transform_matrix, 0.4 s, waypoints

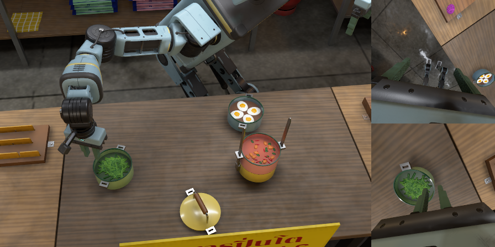R 151 -778 99, 1 0 -100, -89 -46 -1, 24. L 505 131 272, 0 0 -100, 0 -100 0, 110. Camera 835 -1085 1151, -42 45 -79, 73 68 0
right matrix: 0.457 -0.889 0.013 0.151 -0.889 -0.457 -0.001 -0.778 0.007 -0.011 -1.000 0.099; gripper: 0.024
left matrix: 1.000 0.002 0.000 0.505 0.002 -1.000 0.000 0.131 0.000 0.000 -1.000 0.272; gripper: 0.110

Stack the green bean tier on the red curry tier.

right matrix: 0.457 -0.890 0.012 0.151 -0.890 -0.457 -0.002 -0.774 0.007 -0.010 -1.000 0.055
left matrix: 1.000 0.001 0.000 0.505 0.001 -1.000 0.000 0.130 0.000 0.000 -1.000 0.272
